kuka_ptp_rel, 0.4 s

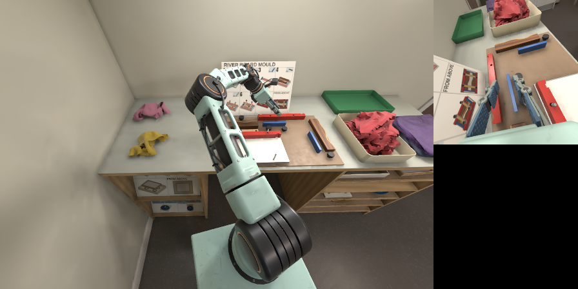R joints -14 72 -62 69 14 55 -101, 587 -360 122, -16 -69 -70, -98 22 1, 40. Torso joints 377. Base. Camera -5 116 669, 62 -15 -77, -24 -97 0

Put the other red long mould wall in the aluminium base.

PTP_REL {A1 13.63, A2 7.51, A3 1.50, A4 -20.84, A5 1.66, A6 6.04, A7 -0.38}
SET_torso({t1 1.2})
